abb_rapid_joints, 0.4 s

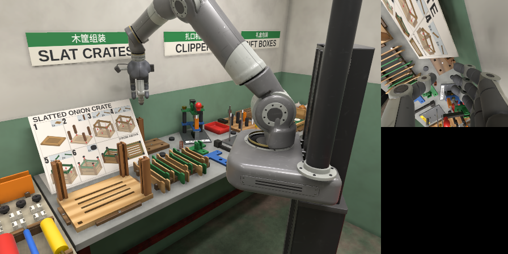R joints -9 35 -44 85 1 70 3, 642 -266 278, 10 -17 -98, 50 -84 20, 37, tips 0 -31 176, 30 29 178, 0 29 178, -30 29 178. Torso joints 762. Base. Camera 54 801 570, 29 -89 -34, -95 -31 0
MoveAbsJ [-8.7,35.2,-44.4,84.7,1.3,70.4,2.5], vmax, fine, tool0;
g_MoveTo 37.3;
Set_thumb [0.0,-31.2,175.7];
Set_index [30.3,28.7,177.9];
Set_middle [0.0,29.4,177.9];
Set_ring [-30.3,28.7,177.9];
Set_torso [762.3];
Set_base [0.0,0.0,0.0];

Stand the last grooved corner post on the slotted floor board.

MoveAbsJ [7.0,38.3,-29.0,86.6,13.9,53.3,-26.2], vmax, fine, tool0;
g_MoveTo 37.1;
Set_thumb [0.0,-31.5,175.5];
Set_index [30.3,28.4,178.0];
Set_middle [0.0,28.7,177.5];
Set_ring [-30.3,28.3,178.0];
